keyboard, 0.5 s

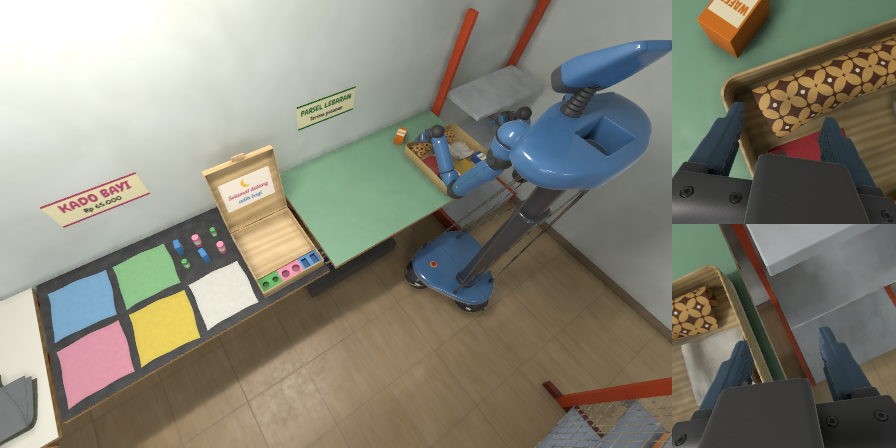R 1017 1274 1574, -19 79 59, 95 1 30, 65. L 584 1334 1459, -2 82 57, 100 0 4, 73. Base. Camera 2323, 4 84 54, 100 -5 0

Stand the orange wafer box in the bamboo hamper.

L> a44 f2 w45 i1 e9 z3
